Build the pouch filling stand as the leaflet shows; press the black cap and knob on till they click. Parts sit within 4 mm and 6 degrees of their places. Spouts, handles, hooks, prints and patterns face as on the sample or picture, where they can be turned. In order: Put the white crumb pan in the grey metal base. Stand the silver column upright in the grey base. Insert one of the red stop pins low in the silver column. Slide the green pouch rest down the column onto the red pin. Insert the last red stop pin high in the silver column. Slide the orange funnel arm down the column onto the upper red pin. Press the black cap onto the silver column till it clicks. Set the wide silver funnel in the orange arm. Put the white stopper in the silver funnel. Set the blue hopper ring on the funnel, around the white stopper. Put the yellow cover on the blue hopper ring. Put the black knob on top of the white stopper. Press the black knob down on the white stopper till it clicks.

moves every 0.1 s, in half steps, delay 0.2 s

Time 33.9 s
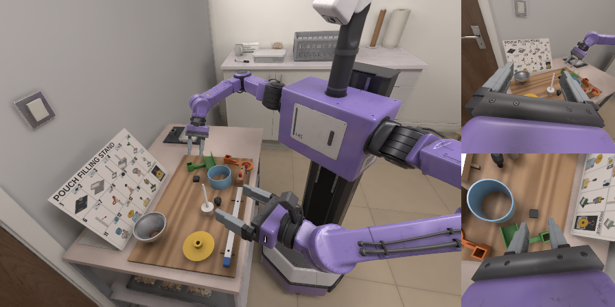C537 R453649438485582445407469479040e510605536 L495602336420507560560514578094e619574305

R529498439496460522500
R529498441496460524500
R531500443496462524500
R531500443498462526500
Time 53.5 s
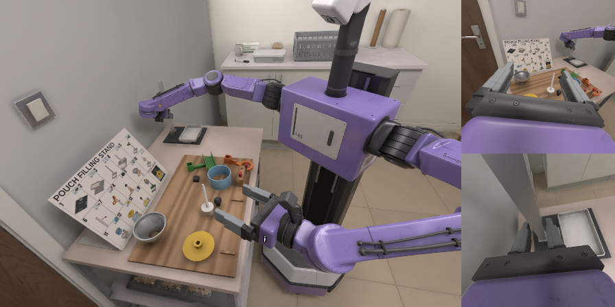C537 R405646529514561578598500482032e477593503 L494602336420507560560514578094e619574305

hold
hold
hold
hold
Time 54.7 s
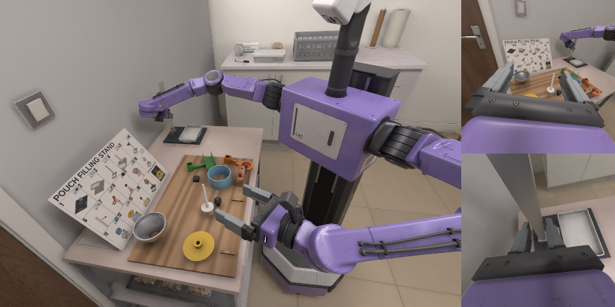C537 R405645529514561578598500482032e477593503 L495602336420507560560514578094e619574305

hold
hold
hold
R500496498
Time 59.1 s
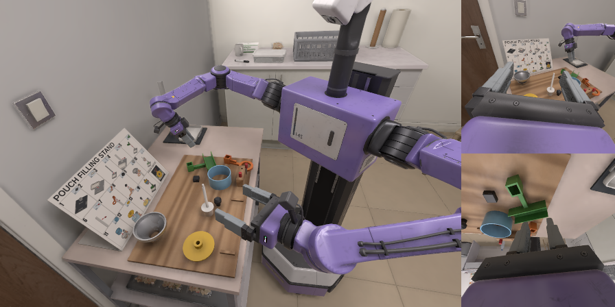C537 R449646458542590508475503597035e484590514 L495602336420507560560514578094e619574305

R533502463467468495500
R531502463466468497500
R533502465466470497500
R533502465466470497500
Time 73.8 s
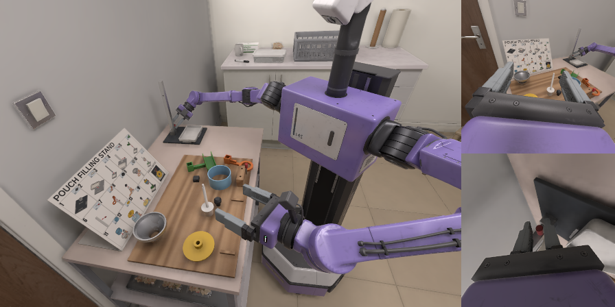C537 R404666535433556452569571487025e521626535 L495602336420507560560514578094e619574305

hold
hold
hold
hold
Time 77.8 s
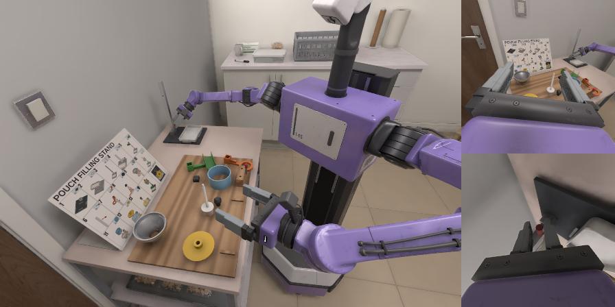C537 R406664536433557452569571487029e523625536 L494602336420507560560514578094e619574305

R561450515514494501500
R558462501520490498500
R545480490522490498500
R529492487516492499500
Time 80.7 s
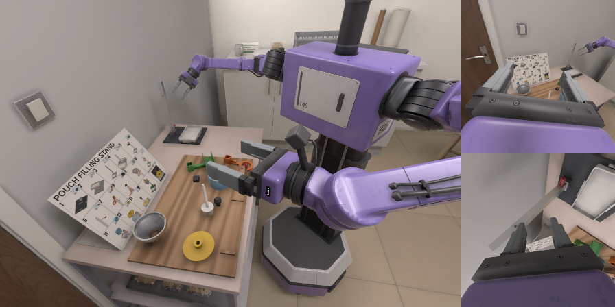C537 R420618537436564457569572503049e537585541 L495566336420507560560514578094e619540305

R500454500e500454500 L500456500e500454500
R502460500e500456498 L500462500e500458498
R502472500e500462498 L500472500e498464496
R500486500 L500484498
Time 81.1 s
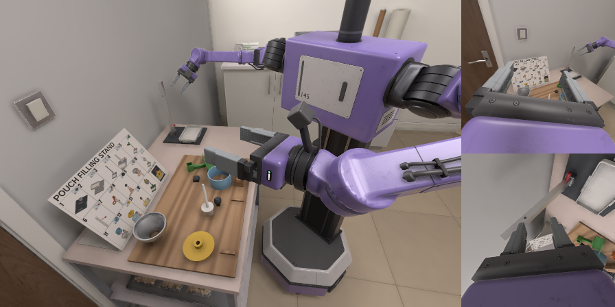C537 R420610537436564457569572503049e537577541 L494558336420507560560514578094e619531305

R500496500
hold
hold
hold
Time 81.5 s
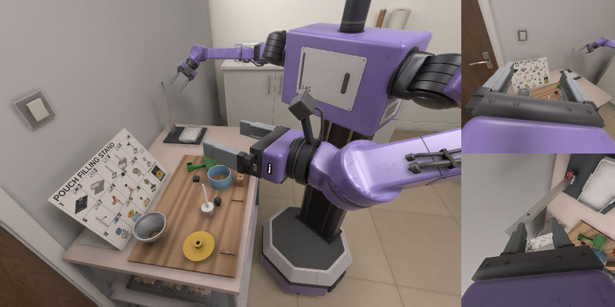C537 R420609537436564457569572503049e537574541 L494557336420507560560514578094e619529305

R505502486506496501500
R512508471512490505500
R520518452523484506500
R529524441528478504500
R533530437534474501500
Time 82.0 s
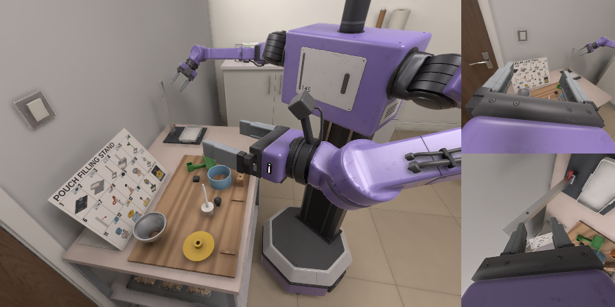C537 R421610534436565458568573509049e539574541 L494556336420507560560514578094e619529305

R533532435534474499500
R528532429534474499500
R521532422534472499500
R513530413532472503500
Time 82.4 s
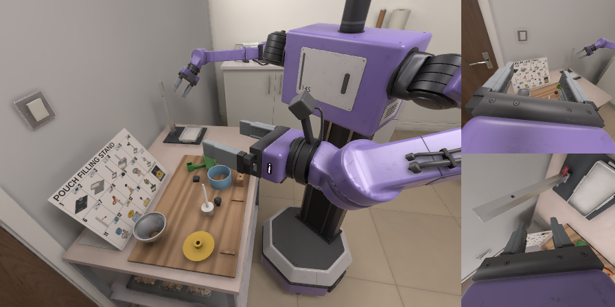C537 R427615523442572463564569534049e543572541 L494556336420507560560514578094e619529305

R504530405533472509500
R497530398529472514500
R495530396528472518500
R493530398526474520500
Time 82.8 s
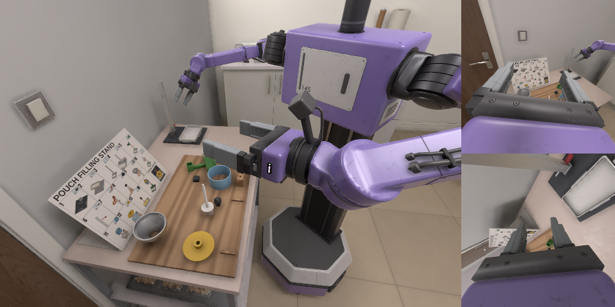C537 R429621507446578469554561558049e540568542 L494556336420507560560514578094e619529305

R494532400526474522500
R496534404526474524500
R500538408526474524500
R505540413526474524500
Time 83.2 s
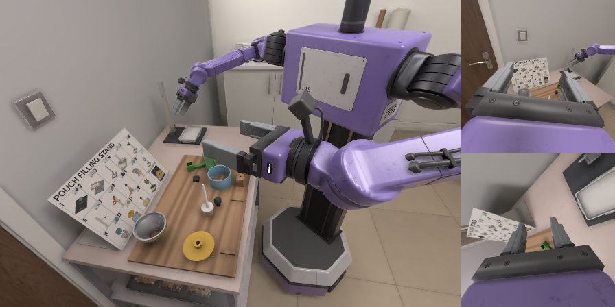C537 R428626491442576472538556574049e534568542 L494556336420507560560514578094e619529305

R509544417528474522500e447506486
R513548421528472522500e444504485
R518552424528472520500
R520554428530474520500
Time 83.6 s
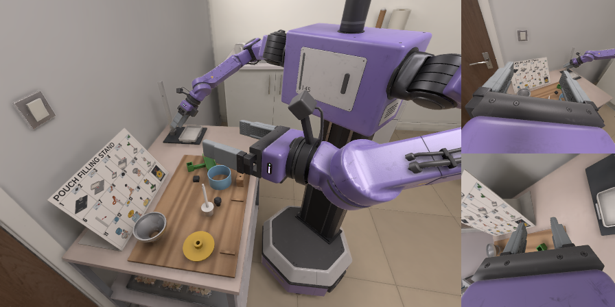C537 R428634473435572475515544589049e522569539 L494556336420507560560514579094e619529305

R524556432530474518500
R527556438529474516500
R529556445527476514500e420484461
R530554455525478512500e445508465
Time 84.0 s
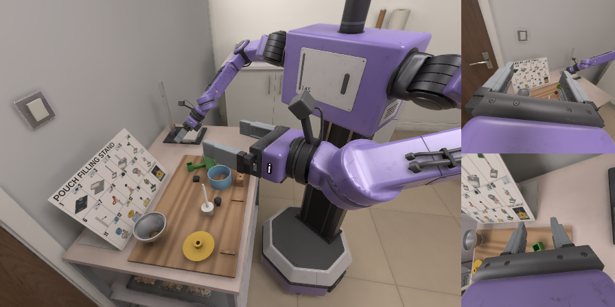C537 R431643461431569477497530595049e513570536 L494556336420507560560514579094e619529305

R533552461525478510500e482546473
R533550463523480506500e511568485
R529544467518482504500
R524532476514486503500
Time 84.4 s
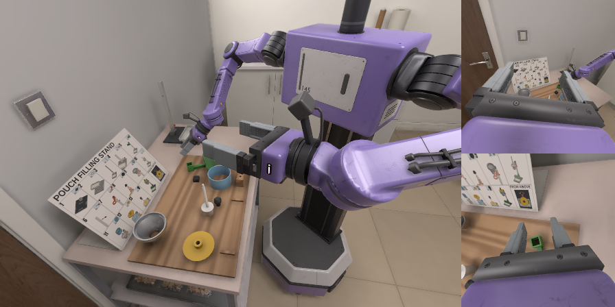C537 R437654451429567478480510597049e504575529 L494556336420507560560514579094e619529305

R517522485510490503500
R511514489
hold
hold
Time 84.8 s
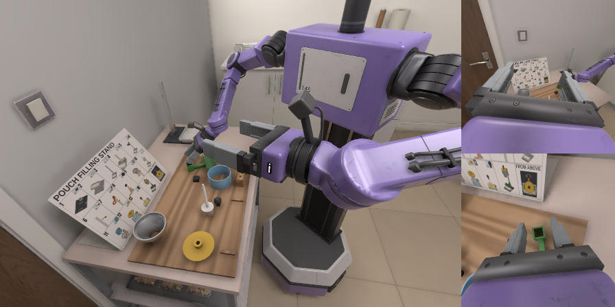C537 R441660447429567479472501596049e506582527 L494556336420507560560514578094e619529305

hold
hold
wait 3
R498514500502498500500
R498530500
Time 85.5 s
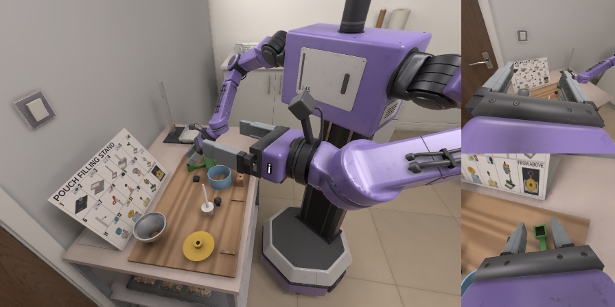C537 R441660446429567478472501596049e506583527 L494556336420507560560514578094e619529305

R498540498e523542490
R500542500e533548489
R500536500e529542491
R502530500e519530492
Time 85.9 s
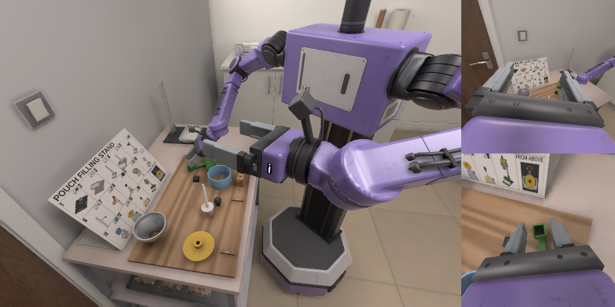C537 R441665446429567478471500596049e510589526 L494556336420507560560514578094e619529305

R502518500e510516495
hold
hold
R500500500500500500460
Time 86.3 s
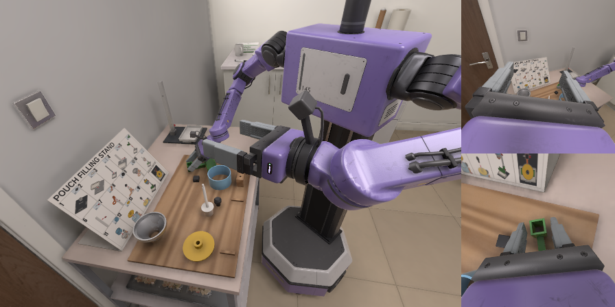C537 R441670446429567478471500596049e512593525 L494556336420507560560514578094e619529305

R500500500500500500460
R500498500500500500460
R500498500500500500490
R500498500500500500490
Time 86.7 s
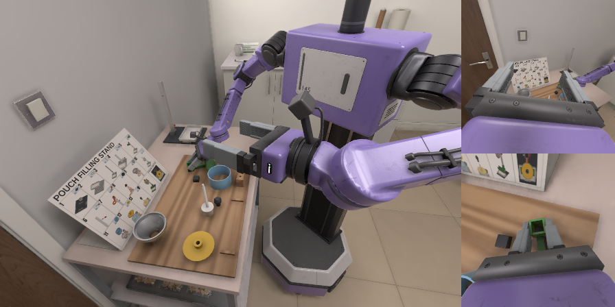C537 R441670446429567478471500596028e512593524 L494556336420507560560514578094e619529305

R500500500500500500490
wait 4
R500476500
R500452500
R500430500
R498422502
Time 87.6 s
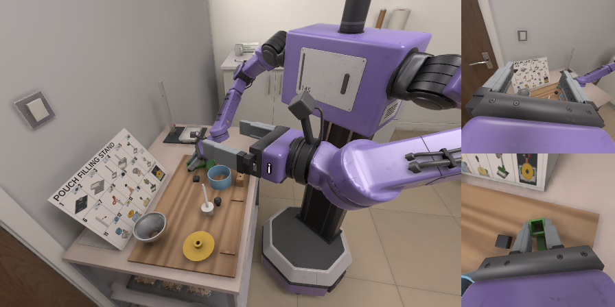C537 R441670446429567478471500596028e512592525 L494556336420507560560514578094e619529305

R491414509500504500500
R478410520500508500500
R457416540498516502500e465406511
R439424557498524502500e497444516
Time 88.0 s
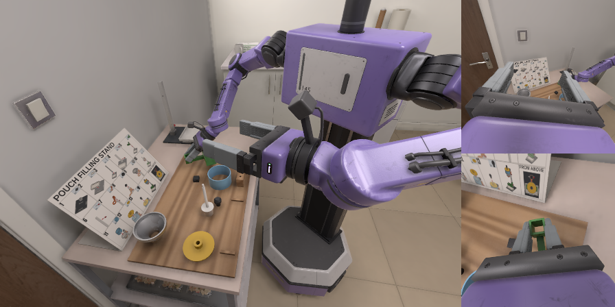C537 R440654447429567479472500596028e504576529 L494556336420507560560514578094e619529305

R430428576498528502500
R432422592500528502500
R440418599502526502500
R448412599502522502500
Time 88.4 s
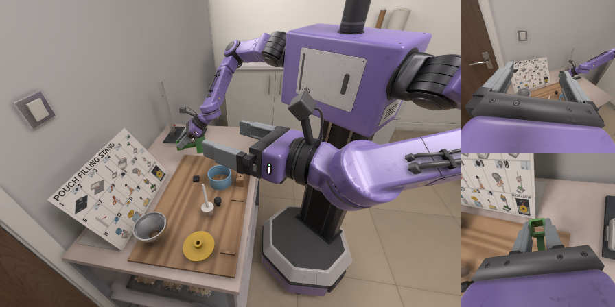C537 R431642456426566486483502599028e505569532 L494556336420507560560514578094e619529305

R456410594502520502500
R460408594502518502500
R464406593502516502500
R468404593502516500500
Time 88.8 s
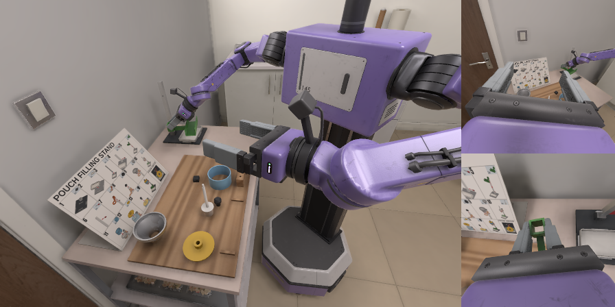C537 R422626473425566497497501600028e516572537 L494556336420507560560514578094e619529305

R472406595502514500500
R474406595502514500500
R474410593502514500500
R476412592500514498500
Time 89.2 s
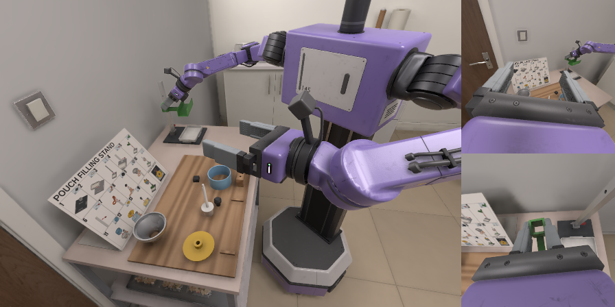C537 R415607492425566506507500600028e524572539 L494556336420507560560514578094e619529305

R479424582500512498500
R482436572498510500500
R488456553
R491470537500504500500
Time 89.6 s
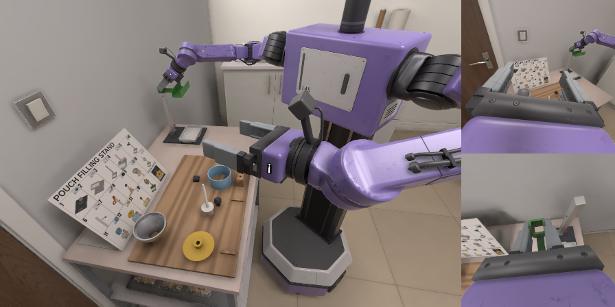C537 R411594507426567511514500599028e525571540 L494556336420507560560514578094e619529305

R496484518500504500500
R499492506500502500500
hold
hold
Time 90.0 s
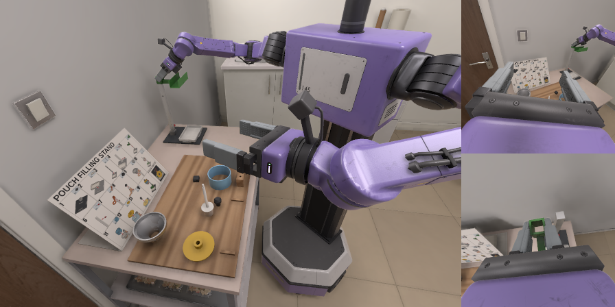C537 R410587514427567513518500598028e525570540 L494556336420507560560514578094e619529305

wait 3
R492502521500500498500
R483502542
R475504560500500498500
R473504564500500498500
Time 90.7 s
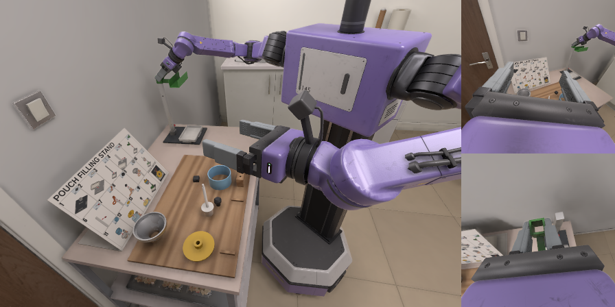C537 R409587515427567513518500598028e525571540 L494556336420507560560514578094e619529305

R477504556
R483502542
R492506523 L502500500
R497512510
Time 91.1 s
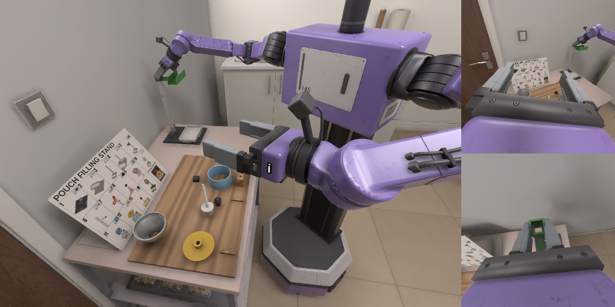C537 R404588527428568513518500598028e523571539 L494556336420507560560514578094e619529305

R500514502
R502514500
R502512500
R502512500500498498500
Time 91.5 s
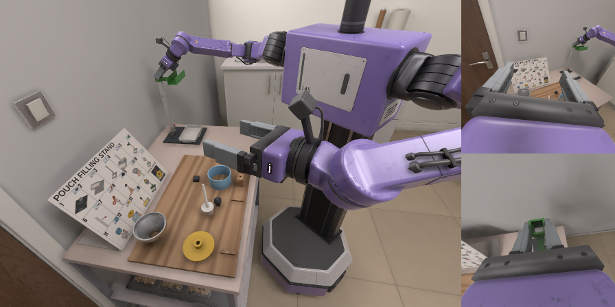C537 R403590529427568513518500598028e524571539 L495556336420507560560514578094e619529305

hold
R500504498
R500500498
hold
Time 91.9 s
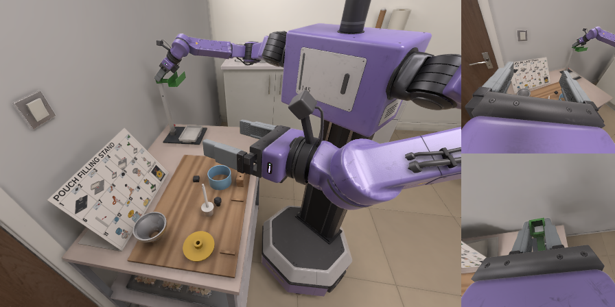C537 R404592529428568513517500599028e524572539 L495556336420507560560514578094e619529305

hold
R502520500
R502544500
R500574500
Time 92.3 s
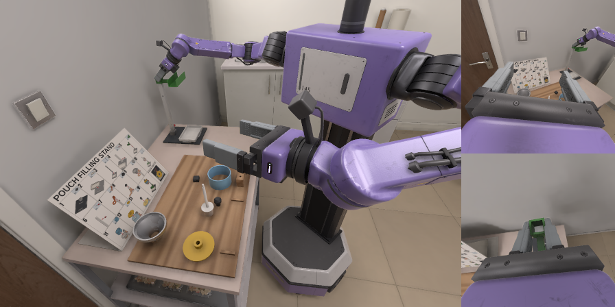C537 R404593529428568513517500599028e524572539 L495556336420507560560514578094e619529305

R500588500
R500598500
R502600500
R502600500
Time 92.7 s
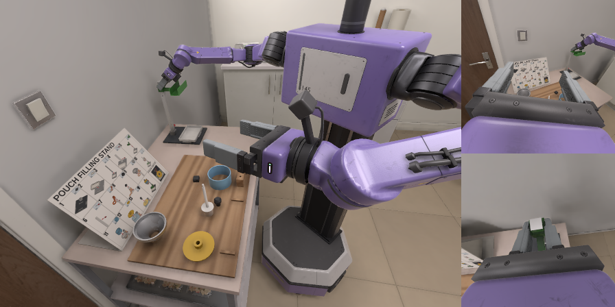C537 R403605529428568513517500599028e525574539 L495556336420507560560514578094e619529305

R502600500
R502600500500500500500
R502598500
R502598500
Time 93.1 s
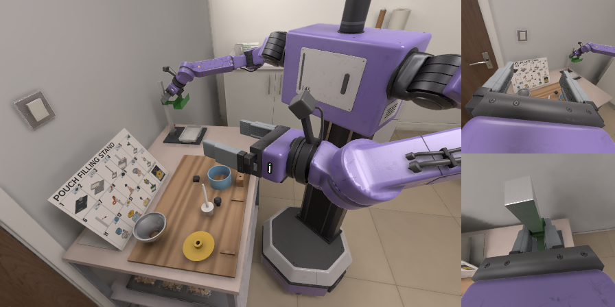C537 R403624529428568513517500599028e526578537 L495556336420507560560514578094e619529305

R502598500
R502594500
R502588500
R502570500
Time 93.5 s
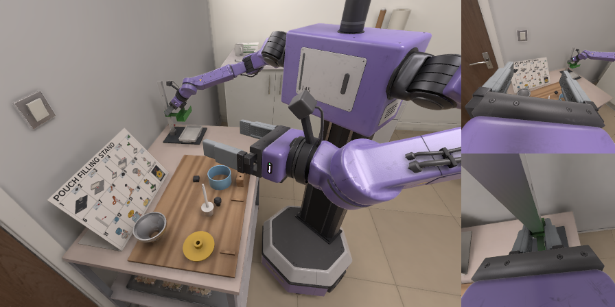C537 R404644529428568513517500598028e524585534 L495556336420507560560514578094e619529305

R502554500
R502536500
R502528498
R502516498
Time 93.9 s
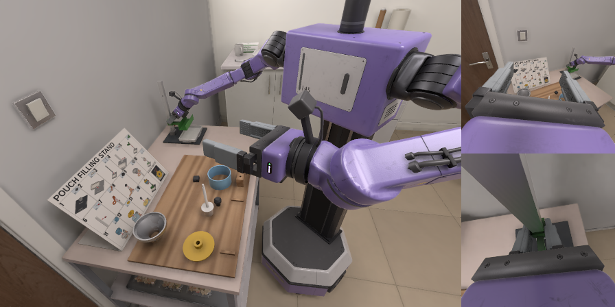C537 R404655529428568513517500599028e522589532 L494556336420507560560514578094e619529305

R500506500500500500513
hold
hold
hold
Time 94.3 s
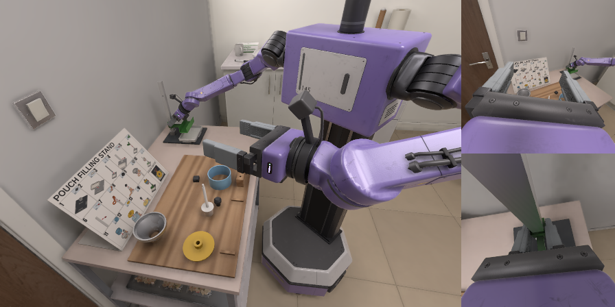C537 R404658529428568513517500599041e522590530 L495556336420507560560514578094e619529305

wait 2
R518484496
R536468495
R551452492
R557444487500502500500
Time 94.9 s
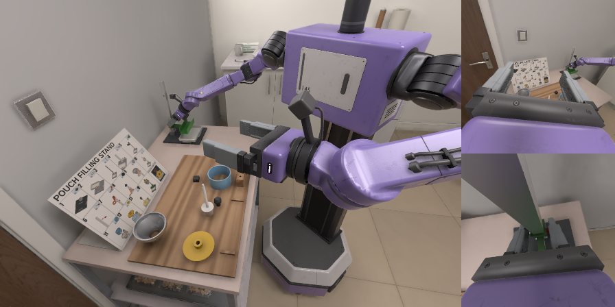C537 R405656529428568513517500599041e525589532 L494556336420507560560514578094e619529305

R558436471501508492500
R558430449504514482493
R556430425506524475500
R559436411508530471500
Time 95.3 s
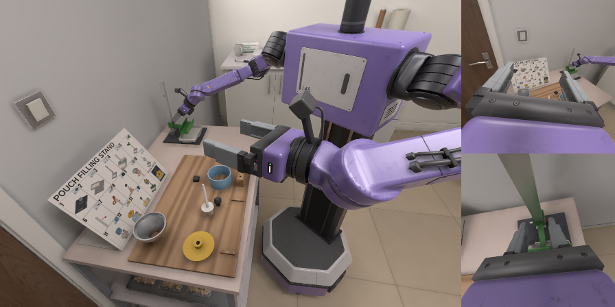C537 R414647526429569514519500598041e532587535 L495556336420507560560514578094e619529305

R564444404510536473500
R572454400512540477500
R578466401513542483500
R584476401513542487500
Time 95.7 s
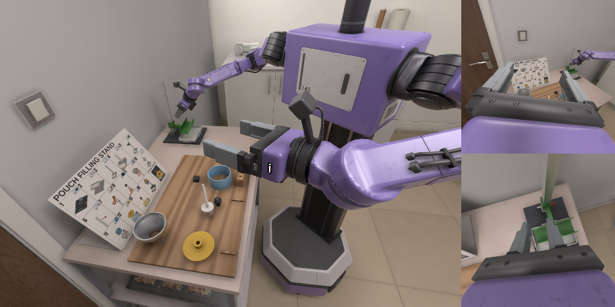C537 R426634510446579530536490593034e524575538 L495556336420507560560514578094e619529305

R590486404513540493500
R594494404514540497500
R599502409514538501500
R601508413514538505500
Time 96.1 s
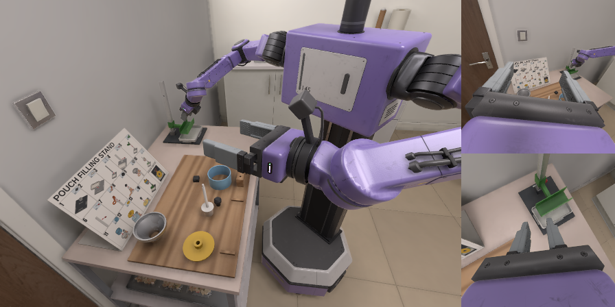C537 R441630492461579548557480580034e504564532 L495556336420507560560514579094e619529305

R602514419515536509500
R602518421513534513500
R604526421511532515500
R605530419509532515500
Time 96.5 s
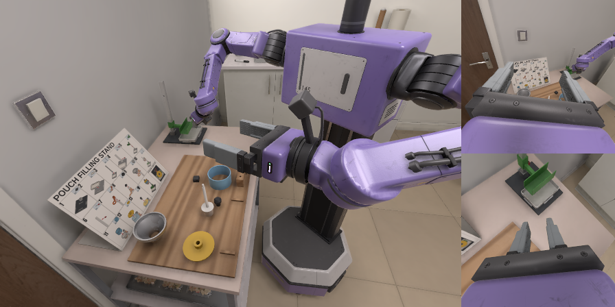C537 R459632476470572562574477563034e481550511 L495556336420507560560514579094e619529305

R606534421508530517500
R604536421508530517500
R602540423506528518500
R602544421504528518500
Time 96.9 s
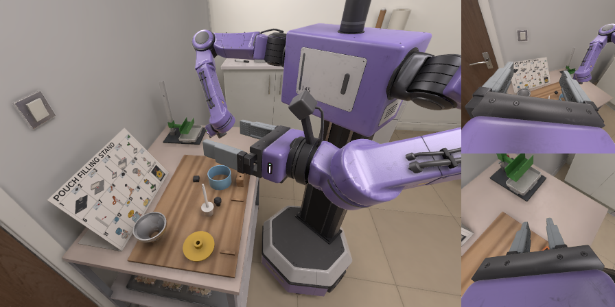C537 R478637462475565572587482546034e470554485 L495556336420507560560514579094e619529305

R600544421502528518500
R594544424500526518500
R580540431499524516500
R565534442499520512500
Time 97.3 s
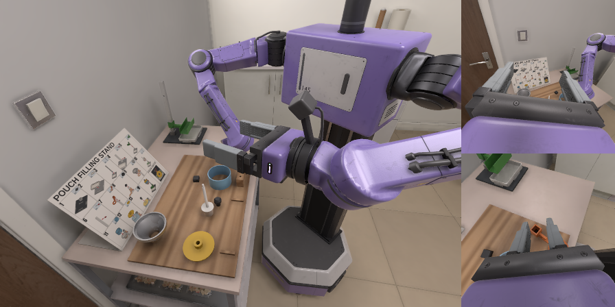C537 R493644449480560577594490533034e470565468 L495556336420507560560514579094e619529305

R547524458499516508500
R530516473499510506500
R515508487
R505504494
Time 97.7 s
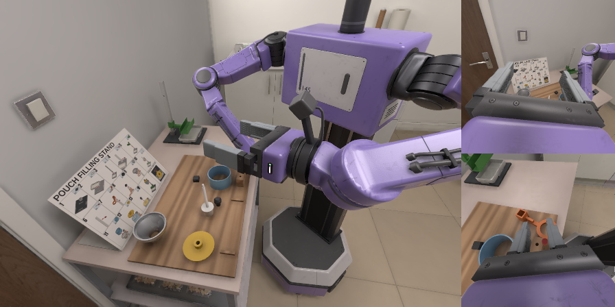C537 R507651438485559580598499519034e475577454 L495556336420507560560514578094e619529305

hold
hold
hold
hold
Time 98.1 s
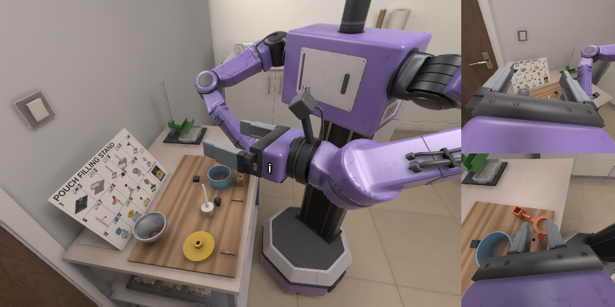C537 R508651436485559580598500518034e476578454 L495556336420507560560514578094e619529305

hold
R500520500500500502500
R500542498500500504500
R500554498
R500548500500500502500
R500530500500500502500
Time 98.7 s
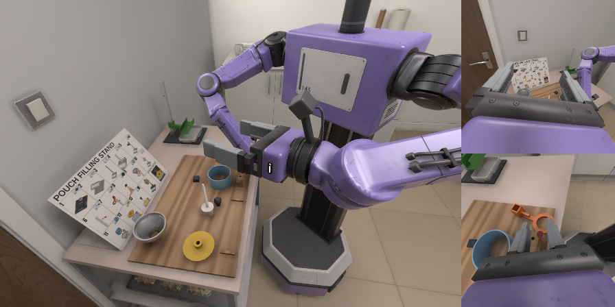C537 R508657436484558580598502518034e477581452 L495556336420507560560514578094e619529305

hold
hold
R500500500500500500466
hold
